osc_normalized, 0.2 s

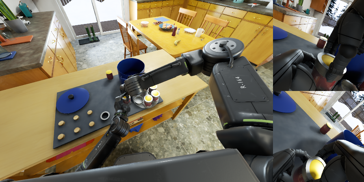R 456 16 127, -1 0 -100, 92 39 -1, 48, tips 13 9 105, 20 70 105, 6 71 106, -8 36 47, -18 35 43. L 455 17 83, 68 -58 -46, -65 -76 0, 49, tips 12 -8 105, 20 -69 105, 5 -69 105, -8 -34 50, -18 -33 45. Base. Camera 128 -10 583, 61 -7 -78, -12 -99 0

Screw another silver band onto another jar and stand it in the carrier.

[0.003, 0.002, -0.001, 0.005, 0.001, -0.087, 0.17, 0.000, 0.000, 0.000, 0.000, 0.000, 0.000, 0.000, 0.000, 0.000, 0.000, 0.000, 0.000, 0.000, 0.000, 0.000, -0.001, 0.003, 0.001, 0.001, -0.005, 0.051, 0.16, 0.002, -0.031, -0.003, -0.001, 0.015, 0.001, 0.001, 0.014, -0.002, 0.000, 0.000, 0.000, 0.000, 0.000, 0.000, 0.000, 0.000, 0.000]
